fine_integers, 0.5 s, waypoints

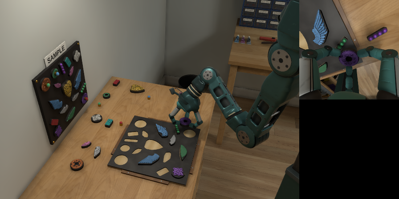R 405 80 48, 3 5 -100, -30 -95 -6, 46, tips 0 -32 138, 27 15 136, -27 15 136. Base. Camera -316 722 906, 67 -43 -61, -54 -84 0
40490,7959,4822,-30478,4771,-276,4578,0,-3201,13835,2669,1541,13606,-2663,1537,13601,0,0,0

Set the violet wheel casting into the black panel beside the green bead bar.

37566,7790,2961,-30591,4156,-42,3093,0,-2675,13606,1991,1154,13269,-1982,1148,13260,-1,0,0
